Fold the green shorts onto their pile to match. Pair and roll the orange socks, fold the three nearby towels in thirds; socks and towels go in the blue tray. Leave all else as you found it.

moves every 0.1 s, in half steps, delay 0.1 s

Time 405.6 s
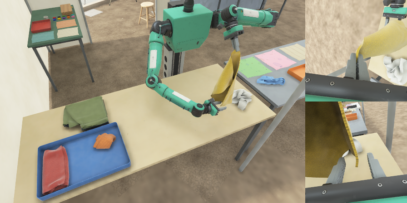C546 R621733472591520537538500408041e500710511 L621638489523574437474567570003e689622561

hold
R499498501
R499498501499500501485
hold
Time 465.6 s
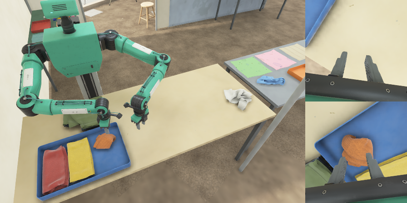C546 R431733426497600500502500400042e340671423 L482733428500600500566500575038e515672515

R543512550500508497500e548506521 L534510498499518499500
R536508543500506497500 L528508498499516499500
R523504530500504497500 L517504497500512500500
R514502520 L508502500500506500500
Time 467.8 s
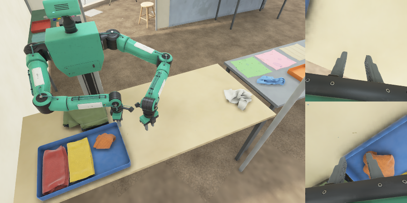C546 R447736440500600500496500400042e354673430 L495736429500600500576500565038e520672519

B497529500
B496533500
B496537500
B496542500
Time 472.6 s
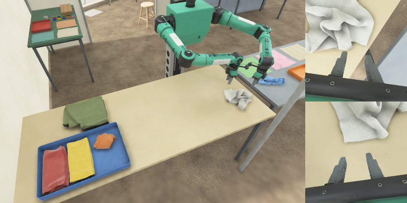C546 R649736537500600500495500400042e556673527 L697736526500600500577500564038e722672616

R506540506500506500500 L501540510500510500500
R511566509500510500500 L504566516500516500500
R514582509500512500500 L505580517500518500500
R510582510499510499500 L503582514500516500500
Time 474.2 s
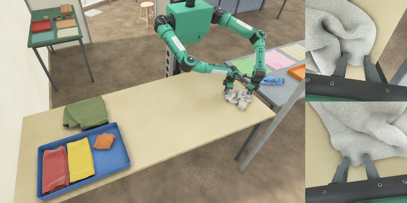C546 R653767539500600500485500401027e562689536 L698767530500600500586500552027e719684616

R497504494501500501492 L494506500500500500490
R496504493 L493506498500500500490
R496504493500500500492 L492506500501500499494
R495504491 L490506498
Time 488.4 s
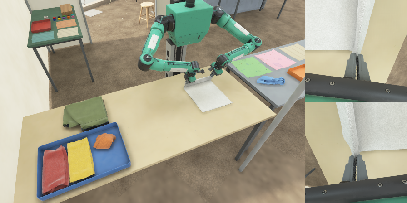C546 R571750550487592536532539413004e488676524 L629750571486592536468461587004e710694609

R519502457521500507500 L519504457521500507500
R518506458520500509500 L516506456520500506500
R516510459520500509500 L518510458520500506500
R516518459520500509500 L518516461520500509500
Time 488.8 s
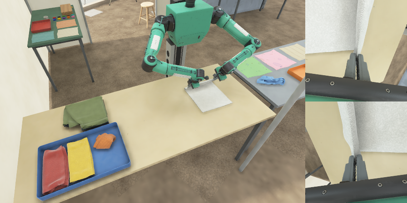C546 R574752541482586549530552420004e495678522 L633752563482586548470449580004e706694603

R516524462518500507500 L516522462518500507500e471506467
R516530462517500506500 L516530462517500506500e465508464
R515532461515500505500 L515534461515500505500e461510462
R512534466513500504500 L515534466513500504500
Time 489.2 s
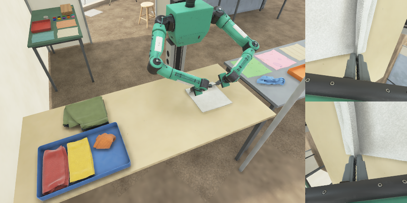C546 R578759531478576561527564428004e505683522 L636759553478577560473436572004e699696597

R510530473510500504500 L512530472510500504500
R506518486 L506518486
hold
L500498503
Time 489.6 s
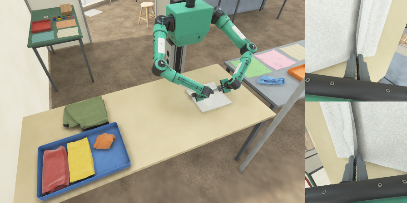C546 R579762528477574563526567430004e510686523 L638762550477574563474433570004e695698594

hold
hold
hold
R500498500 L500498500
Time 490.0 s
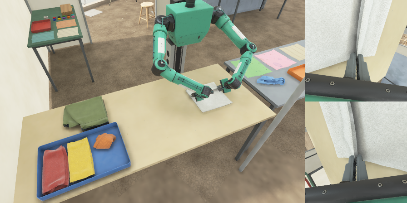C546 R579762528477575563526567430004e510686523 L638762550477574563474433570004e695698594

R501498499 L500498500
hold
hold
hold
R500498503500500500510 L499498501500500500510
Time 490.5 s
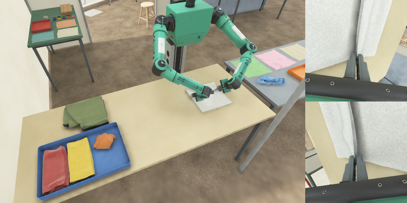C546 R580762528477575563526567430004e510686523 L638762550477575563474433570004e695698594

R499498501500500500506 L500498500500500500506
R499498501500500500495
L499498501500500500497
L499498501
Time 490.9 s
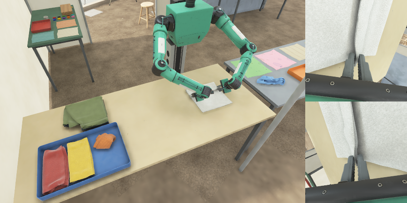C546 R580762528477575563526567430008e510686523 L638762549477575563474433570005e695698594

L500498503500500500505
hold
L500498503500500500497
hold
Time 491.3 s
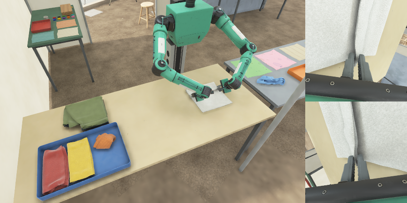C546 R580762528477575563526567430008e510686523 L638762549477574563474433570010e695698594

L499498501500500500504
R500500500500500500510 L500498500500500500513
R501500499 L501498499
R503498494 L503498494
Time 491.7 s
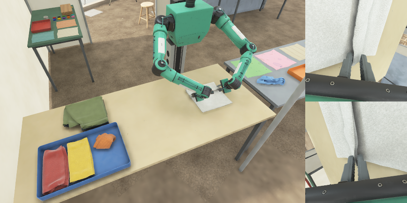C546 R580763527477574563526567430018e511686523 L638762549477574563474433570018e695698594

R504496490497500500500 L503498489496500499500
R507496482493500498500 L506498483493500498500
R509498475490500496500 L509498475490500496500
R512498469486500494500e511486495 L513496468486500494500
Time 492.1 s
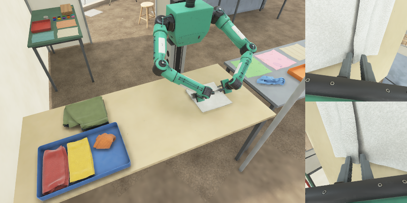C546 R581762523478577560527563427018e512686522 L640762545478577559473437573018e694697592

R513496465483500494500e513482493 L515496464485500493500
R516494462482500493500 L518496464483500494500
R515494464482500493500 L516496465482500493500
R515492461479500493511 L518490464478500491510
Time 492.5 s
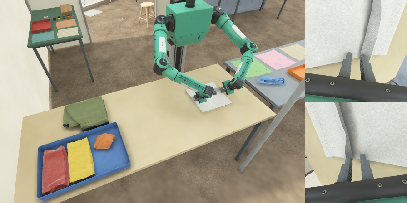C546 R584762515482585549529552420018e513682521 L643762537482585549470447580018e694694591

R515486461475500491500 L516486462473500490500
R516482462471500487518 L518484461470500490516
R516482459468500487500 L518484461469500488500
R516488454465500487500e492476494 L522486457466500485500e516478502
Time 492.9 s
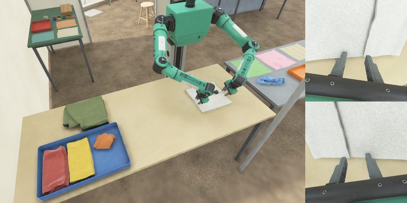C546 R587759507488594533532535412042e510678520 L646759529488594533468465588042e698690591

R521496449465500487500e496480496 L525494451464500485500e513480502
R522504448466500485500e500490497 L524504450466500488500
R522510448468500487500 L525512451469500488500
R515510461478500491500 L518510464476500490500
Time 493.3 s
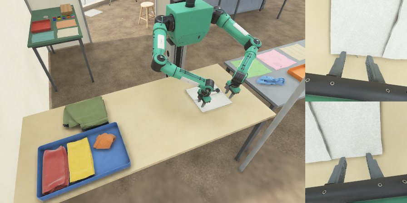C546 R592760494498600505534505406042e509674519 L652760516498600506466494594042e700687592

R507504482489500497500 L509504483487500496500
R501500499496500499500
hold
hold
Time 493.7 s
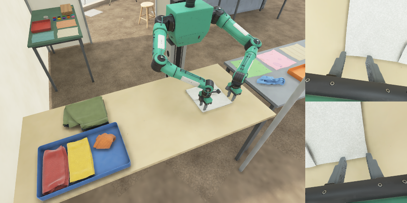C546 R593760492500600500535500406042e509675519 L653760514500600500466500594042e700688593

hold
hold
R497498503 L497498503
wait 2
L500498503
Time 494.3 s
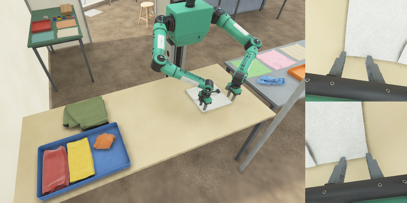C546 R593760492500600500535500406042e509675519 L653760514500600500466500594042e700688593

hold
R500502503 L500502503
R501514501 L497514503
R501528501 L496526504
R501530501 L497530503
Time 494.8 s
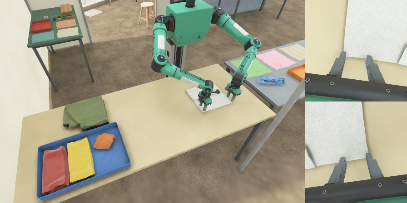C546 R593764492500600500535500406042e510677520 L653763514500600500465500594042e700689593

R501522501 L500526503
R500514503 L500516503
R500510503 L500508503
L500508503
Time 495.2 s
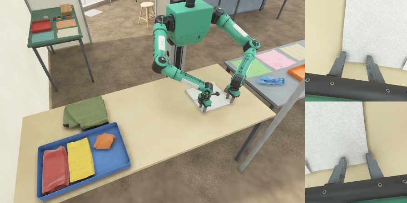C546 R594767492500600500535500406042e511679520 L652767514500600500465500594042e699691593

R499506504500500500490 L499508504500500500490
R499506504500500500490 L499508504500500500490
R497506503500500500495 L498508507500500500490
R497506506 L498508507
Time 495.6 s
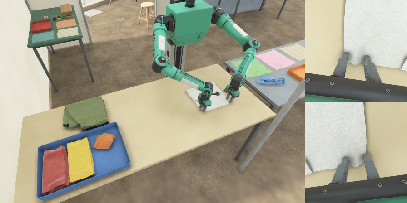C546 R594767492500600500535500406028e511679520 L652767515500600499465501594029e699691593

R496506507500500500490 L498506507501500499490
R494506508500500500490 L498506510501500499490
R496506507499500501494 L498508510500500500492
R494506508 L497508511
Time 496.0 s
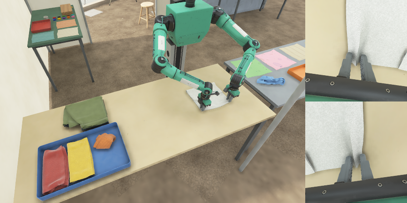C546 R593767493500600499535499406012e510679520 L652767516500600499466501594011e699691594

R496506510501500501494 L497508511501500501494
R496506510501500501494 L497508511503500500494
R496506507 L498508510
R494506508 L498506510
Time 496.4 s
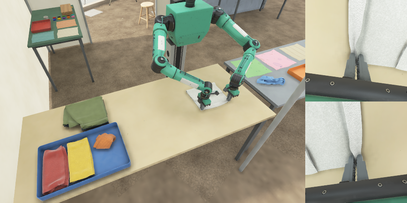C546 R593767494500600499535499406005e510679520 L652767517500600500466500594005e700691594

L498508510
R496506507500500500490 L497508508500500500490
hold
R497506506
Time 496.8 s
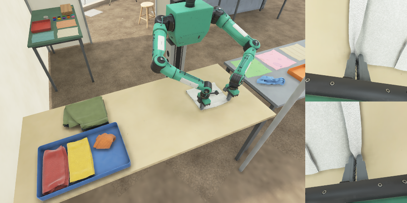C546 R593767495500600499535499406004e509679520 L651767517500600499465501594004e700691595

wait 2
R494488511499500499500 L497488511499500499500
R491470517496500499500 L494470517494500497500
R491458520490500496500e477472494 L491456522490500496500
R491454525486500494500 L490452527487500496500e525476515
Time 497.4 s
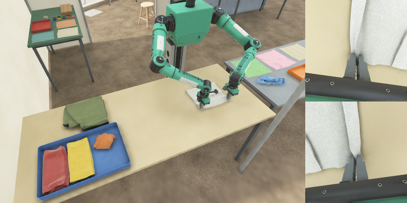C546 R592763497501600497535496406004e505675520 L651763519501600496465504594004e703690597

R487458529483500494500 L488458531483500494500
R485468534482500493500 L487468535482500493500
R485476536479500493500 L484476538480500491500
R484482538479500493500 L484480538479500493500
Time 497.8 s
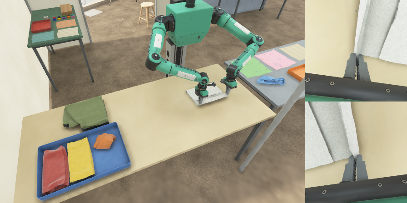C546 R589756503506598484534482408004e497671520 L648755526506598484466517592004e709686602

R482486542479500493500 L485486542478500491500
R482488542478500491500 L484490544478500491500
R482494542478500491500 L482496542478500491500
R482500542478500491500 L484500541478500491500
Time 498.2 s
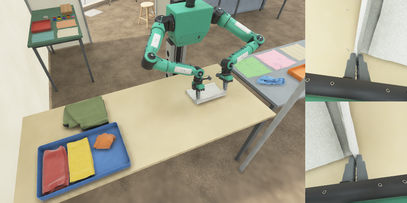C546 R585753513513593466532464413004e491672522 L644753536513593466468536587004e712688608

R482502542478500491500 L484504544478500491500
R482506539478500491500 L484504541478500491500
R485510539478500491500e494526508 L484510541478500491500
R484516538478500491500 L485516539479500490500
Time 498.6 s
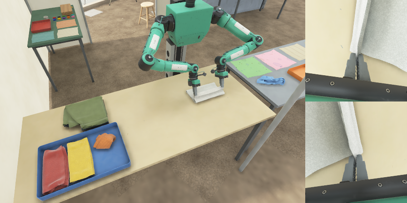C546 R582754521518587453530450419004e487677524 L641754544517586453470550581004e713693613

R484520538479500493500 L485522539480500491500
R484524538480500494500 L484524538482500493500
R485526536483500494500 L485526536483500494500e490528515
R488524534486500494500 L487524532486500494500
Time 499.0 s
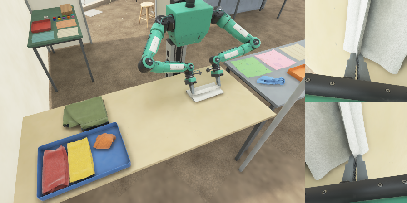C546 R579759529522577440527436428004e487686527 L638759553522577440473564572004e711700617

R493514521492500497500 L493514521492500497500
R497504508496500499500
hold
L500498500499500499500
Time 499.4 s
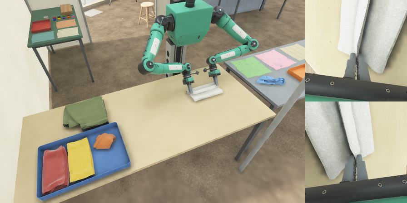C546 R578761532523574437526433430004e487689528 L637761555523575437474567570004e711702618

L500498500
hold
hold
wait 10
R499498501500500500510 L500498503500500500510
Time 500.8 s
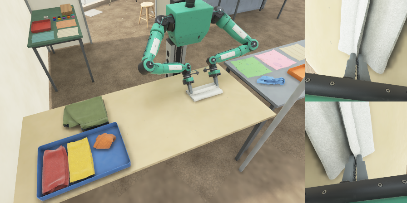C546 R578762532523574437526433430004e487689528 L637761555523574437475567570004e710702618

R499498501500500500504 L500500503500500500504
R499498501500500500509 L500498500500500500509
hold
hold
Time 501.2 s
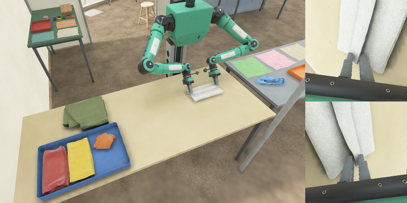C546 R578761532523575438526433430018e487689528 L637761555523575437474567570018e711702618

hold
hold
R499498504 L499498504
R496496510501500501500 L496498510501500501500
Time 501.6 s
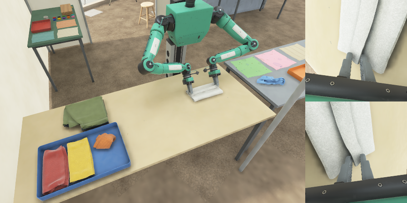C546 R578761532523575438526433430018e487689528 L637761555523575437474567570018e711702618

R491496522504500501500 L493496521504500501500
R488498534508500503500 L488496531508500503500
R484498541513500504500e499496499 L484496541513500504500
R484496541515500507500 L484498544517500506500
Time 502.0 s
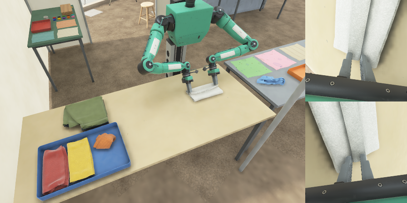C546 R575761538522579442527438426018e486689528 L635761561521579442473562574018e711703619

R487494538518500507500 L485496539518500507500
R490492530521502507500 L488492531521500507500
R493484518525504509500 L491484520527504508500e507476485
R497476511530508508508 L494474508530508508508e510464476
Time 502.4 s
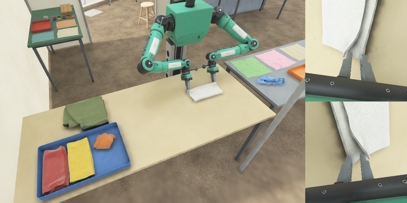C546 R573759545516588455529453417018e485686528 L632759568516588456471547583018e712701619

R500468508530512505500 L496466504528512506500
R500472506523510503500 L496470504523510503500
R500482503
R500494503503502500500 L497496503503502500500
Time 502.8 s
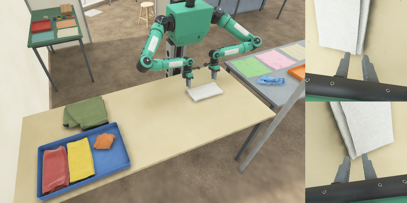C546 R573754546512594469525467409026e484681526 L632754568512594469476533591026e713695615

R500498503
hold
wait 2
R500498500501502501500 L500498500501502501500
R500498500504506501500 L500498500504506501500
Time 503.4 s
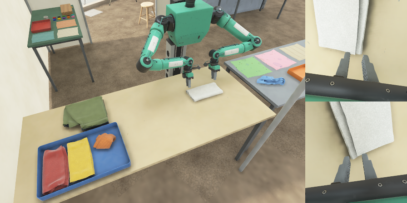C546 R573754546511595470524468408026e484682526 L632754568511595470476532592026e713695615

R501498499508512503500 L500496497508512503500
R503498497513516504505 L497496494513516504505
R506496494515520505500 L499496493515520505500
R504494493515524505500 L499496490515524505500
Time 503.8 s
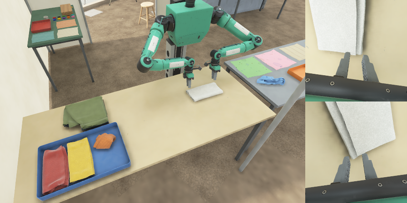C546 R574754545506597477514477404031e486682526 L631753567506597477487523596031e714692614

R504494493517528503500e510494496 L500496489517528503500
R507496493518530502506 L500494489520530503506
R509494492518532502500 L500494489518530502500
R509496492517532500500 L500494489517532500500
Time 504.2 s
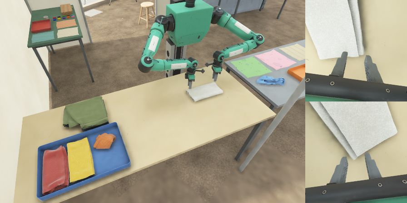C546 R576753543500600490492490401037e487681525 L632753564500600490508510599037e714687610

R509496492516532499500 L500496489514532500500
R509496492513530499500 L502496487511530500500
R507498490507528499500 L502498490507530499500
R507498490501528499505 L502498490504528499505
